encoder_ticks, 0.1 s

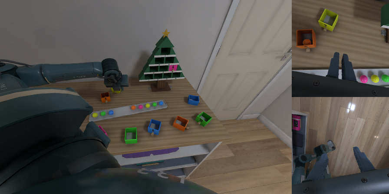R joints 19 125 -42 134 104 -56 36, 248 -420 118, -1 0 -100, -26 -97 1, 60. L joints 93 99 -99 126 -124 76 -104, 375 494 122, 37 36 -85, 69 -72 0, 8. Torso joints 405. Base. Head 41 41. Camera 92 56 491, 57 50 -65, 66 -75 0
2268,3466,1575,3571,3233,1409,2459,60,3102,3170,924,3479,633,2918,868,8,405,0,0,2048,2515,2514

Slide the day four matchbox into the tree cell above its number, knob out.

2268,3466,1576,3571,3233,1409,2460,60,3096,3140,934,3423,679,2981,974,36,405,0,0,2048,2514,2514
